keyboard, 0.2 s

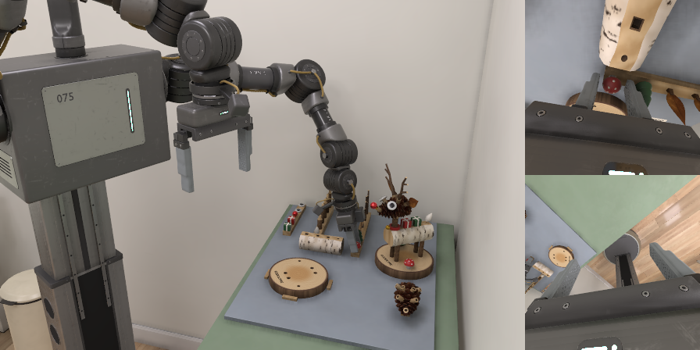R -79 309 756, 0 100 0, -71 0 -70, 110. L 263 764 1291, 25 97 -8, 32 0 95, 40. Base. Camera 1662, -1 38 92, 100 2 0

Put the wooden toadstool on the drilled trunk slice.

L> x17
